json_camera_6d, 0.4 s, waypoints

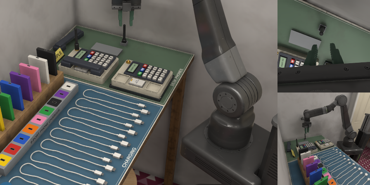R -51 -277 1764, -3 74 67, 100 -2 8, 30. Base. Camera 1013, 3 -78 -63
{"arm": {"position": [-0.051, -0.277, 1.764], "rotation": [-0.073, -0.670, 0.738, 0.997, -0.023, 0.077], "gripper": 0.030}, "base": [0.000, 0.000, 0.000]}

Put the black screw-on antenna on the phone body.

{"arm": {"position": [-0.058, -0.271, 1.808], "rotation": [-0.123, -0.677, 0.726, 0.992, -0.053, 0.119], "gripper": 0.030}, "base": [0.000, 0.000, 0.000]}
